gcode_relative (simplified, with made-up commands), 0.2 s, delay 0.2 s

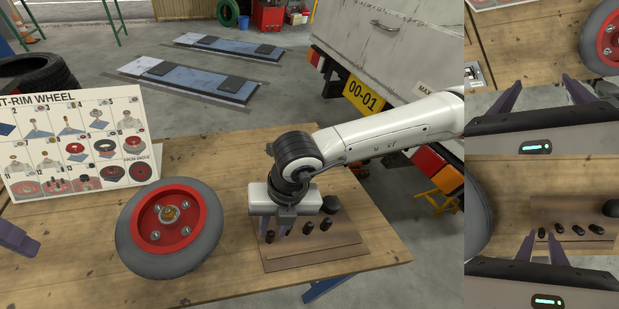R 339 -142 884, 0 0 -100, -16 -99 0, 34. L 329 360 1003, 0 0 -100, 1 -100 0, 104. Base. Camera 149 -13 1365, 68 -11 -72, -16 -99 0

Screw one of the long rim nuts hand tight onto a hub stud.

T1 G91 G1 X0.0 Y0.0 Z-1.0
